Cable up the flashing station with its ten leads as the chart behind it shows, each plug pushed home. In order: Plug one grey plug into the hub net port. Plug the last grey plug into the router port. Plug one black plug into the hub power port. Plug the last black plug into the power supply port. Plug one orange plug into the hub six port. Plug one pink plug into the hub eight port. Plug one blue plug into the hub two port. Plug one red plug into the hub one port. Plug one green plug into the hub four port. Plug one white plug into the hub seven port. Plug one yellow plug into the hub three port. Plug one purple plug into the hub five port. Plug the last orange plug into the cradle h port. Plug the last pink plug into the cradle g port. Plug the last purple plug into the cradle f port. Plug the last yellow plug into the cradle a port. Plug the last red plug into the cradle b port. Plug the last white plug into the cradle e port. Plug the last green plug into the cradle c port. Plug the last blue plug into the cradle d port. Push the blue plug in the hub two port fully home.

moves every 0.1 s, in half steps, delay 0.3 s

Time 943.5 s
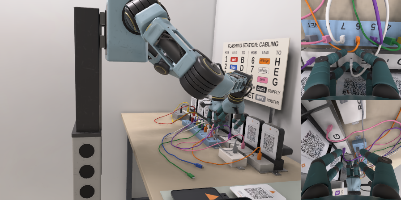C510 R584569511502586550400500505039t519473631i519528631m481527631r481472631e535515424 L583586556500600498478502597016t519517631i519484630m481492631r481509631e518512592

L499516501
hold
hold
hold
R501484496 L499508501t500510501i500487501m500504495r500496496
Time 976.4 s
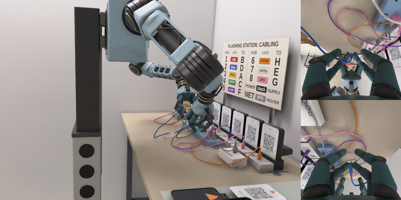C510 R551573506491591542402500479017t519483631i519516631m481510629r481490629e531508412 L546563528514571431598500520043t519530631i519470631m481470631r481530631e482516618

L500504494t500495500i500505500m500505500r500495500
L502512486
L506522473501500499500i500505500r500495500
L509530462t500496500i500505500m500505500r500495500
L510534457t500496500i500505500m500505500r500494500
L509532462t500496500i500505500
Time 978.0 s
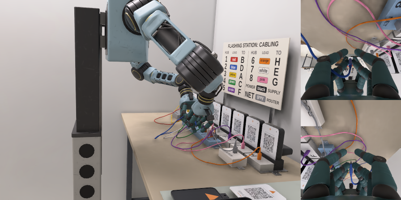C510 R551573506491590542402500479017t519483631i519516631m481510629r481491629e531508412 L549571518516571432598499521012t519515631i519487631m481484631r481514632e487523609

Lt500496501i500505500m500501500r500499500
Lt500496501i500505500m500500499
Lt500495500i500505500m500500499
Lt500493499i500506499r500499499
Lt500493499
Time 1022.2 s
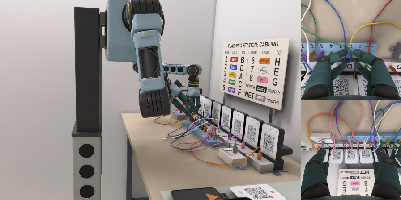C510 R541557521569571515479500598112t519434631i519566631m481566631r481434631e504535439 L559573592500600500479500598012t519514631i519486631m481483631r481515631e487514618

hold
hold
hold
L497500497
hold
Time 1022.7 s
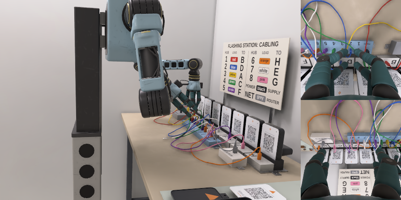C510 R541557521569571515479500598112t519434631i519566631m481566631r481434631e504535439 L559566592500600500479500598012t519514631i519486631m481485631r481515631e488512620

hold
L499480499t500506500i500494500m500494500r500505500
L497458500t500518500i500482500m500482500r500517500
L489436506501502496500t500529500i500471500m500471500r500529500
L475430515501504487500t500535500i500463500m500464500r500536500
L454446531502508474500t500534500i500462500m500462500r500538500
L434470545503510465500m500473499r500527499
L420490556504514457500t500513499
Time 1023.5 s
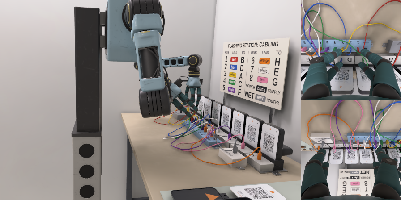C510 R541557521569571515479500598112t519434631i519566631m481566631r481434631e504535439 L558560593501600500480500598053t519536632i519467632m481466632r481533632e487511621

L413500561504514455500
L417502557506516453500
L421502549504518455500e471220528
L422500545503520456500
L415502549500520456500
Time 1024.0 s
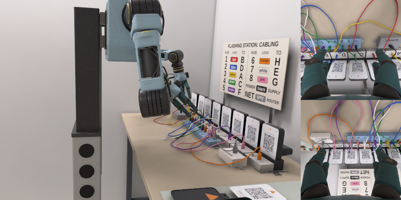C510 R540557521569571515479500598112t519434631i519566631m481566631r481434631e504535439 L545555604528596503486501599112t519566631i519434631m481434631r481565631e465494634

L410502555500518459500
L410504553500516459500
L419506542500514465500e384512468
L433508531500512470500e390534465
L451510517501508479500e411536469
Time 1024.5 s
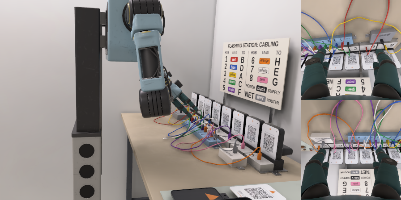C510 R541557521569571515479500598112t519434631i519566631m481566631r481434631e504535438 L532555615557582500499500600112t519566631i519434631m481434631r481566631e457452635

Le441528478
hold
hold
hold
hold
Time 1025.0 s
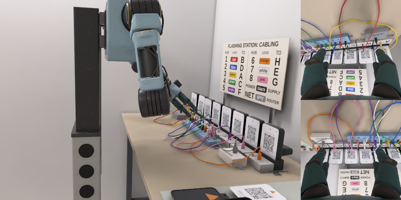C510 R540557521569571515479500598112t519434631i519566631m481566631r481434631e504535438 L521556621570571497505500600112t519566631i519434631m481434631r481566631e437456629

hold
hold
hold
hold
hold
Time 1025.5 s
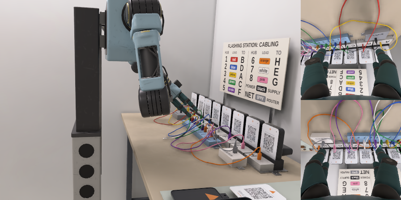C510 R541557521569571515479500598112t519434631i519566631m481566631r481434631e504535438 L521557621570571497505500600112t519566631i519434631m481434631r481566631e436457629

hold
hold
hold
hold
hold
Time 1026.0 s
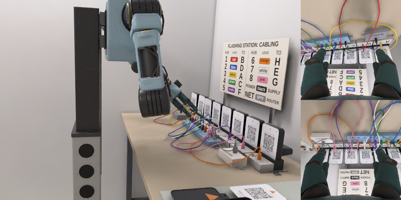C510 R541557521569571515479500598112t519434631i519566631m481566631r481434631e504535438 L521557621570571497505500600112t519566631i519434631m481434631r481566631e436457629

done
